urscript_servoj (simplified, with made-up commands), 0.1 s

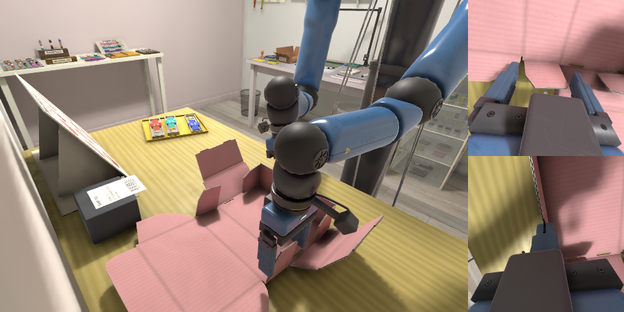R joints -21 14 101 14 -108 -62, 484 -5 70, 3 26 -96, 100 -4 2, 2. L joints -9 46 49 0 -96 -83, 673 118 64, -1 0 -100, -100 4 1, 85. Torso joints 659. Base. Camera 972 285 467, -60 -61 -51, -72 70 2
right: servoj([-0.3639, 0.2475, 1.7714, 0.2483, -1.8845, -1.0766])
right: rq_move(249)
left: servoj([-0.1614, 0.7958, 0.8622, 0.0017, -1.6669, -1.4508])
left: rq_move(24)
set_torso([0.659])
set_base([0.000, 0.000, 0.0000])

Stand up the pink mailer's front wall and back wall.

right: servoj([-0.3633, 0.2424, 1.7478, 0.2520, -1.8711, -1.0701])
right: rq_move(255)
left: servoj([-0.1662, 0.7107, 1.0231, 0.0013, -1.7346, -1.4405])
